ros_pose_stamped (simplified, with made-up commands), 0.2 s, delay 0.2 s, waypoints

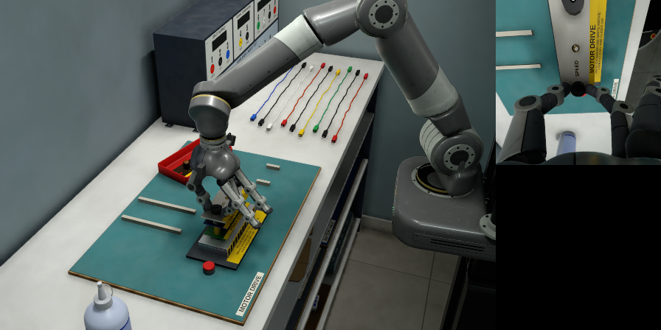R 580 185 151, 0 0 -100, -98 20 0, 25, tips 0 -26 176, 30 122 159, 0 22 178, -30 122 159. Base. Camera 207 1214 992, 23 -80 -55, -96 -27 -1
pose: {position: {x: 0.5802, y: 0.1846, z: 0.1513}, orientation: {x: 0.634, y: -0.773, z: 0.000, w: 0.001}}
gripper: {position: 0.0250}
thumb: {thumb_x: 0.0000, thumb_y: -0.0258, thumb_z: 0.1756}
index: {index_x: 0.0303, index_y: 0.1224, index_z: 0.1591}
middle: {middle_x: 0.0000, middle_y: 0.0225, middle_z: 0.1782}
ring: {ring_x: -0.0303, ring_y: 0.1224, ring_z: 0.1591}
base: {forward: 0.0000, left: 0.0000, turn_left: 0.000}

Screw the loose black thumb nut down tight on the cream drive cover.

pose: {position: {x: 0.5799, y: 0.1854, z: 0.1517}, orientation: {x: 0.322, y: -0.947, z: -0.001, w: 0.001}}
gripper: {position: 0.0067}
thumb: {thumb_x: 0.0000, thumb_y: -0.0113, thumb_z: 0.1705}
index: {index_x: 0.0303, index_y: 0.1125, index_z: 0.1667}
middle: {middle_x: 0.0000, middle_y: 0.0004, middle_z: 0.1691}
ring: {ring_x: -0.0303, ring_y: 0.1124, ring_z: 0.1668}
